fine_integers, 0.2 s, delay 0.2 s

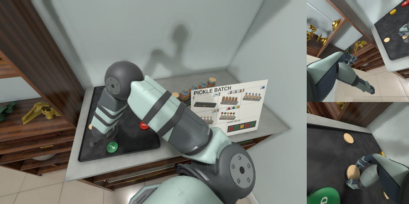R 506 -60 25, 0 0 -100, 98 -21 0, 42, tips 13 11 104, 20 65 105, 5 66 105, -8 34 53. L 380 230 321, 0 0 -100, -100 0 0, 81, tips 13 10 103, 18 -89 104, 3 -89 105, -11 -90 102. Base. Head -39 49. Camera 115 -47 639, 51 -41 -75, -63 -78 0
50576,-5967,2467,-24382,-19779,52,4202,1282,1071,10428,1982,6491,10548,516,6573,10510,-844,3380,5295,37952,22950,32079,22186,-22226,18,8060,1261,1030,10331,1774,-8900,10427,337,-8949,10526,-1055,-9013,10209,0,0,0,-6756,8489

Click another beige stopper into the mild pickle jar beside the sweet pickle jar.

52037,-10278,6858,-25805,-17900,69,2709,1282,1671,10428,1990,5876,10436,516,6163,10398,-843,3379,5013,37918,22950,32090,22190,-22230,-4,8060,1262,1029,10332,1773,-8900,10427,337,-8949,10526,-1055,-9013,10209,-8,-7,-5,-6744,8487
